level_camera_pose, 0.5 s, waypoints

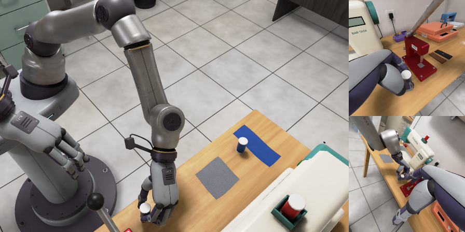R -264 569 348, 0 100 0, 94 0 -33, 106, tips 16 -12 136, 28 115 137, 6 116 138, -18 116 134. L -79 746 284, -45 87 -22, -44 0 90, 21, tips 17 -32 136, 24 -67 137, 6 -71 138, -13 -64 134. Camera 815, 0 78 63, 100 0 0
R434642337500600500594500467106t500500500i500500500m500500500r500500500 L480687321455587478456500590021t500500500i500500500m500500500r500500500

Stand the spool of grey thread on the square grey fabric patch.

L519684347463587467433500574006t500492498i500506498m500503499
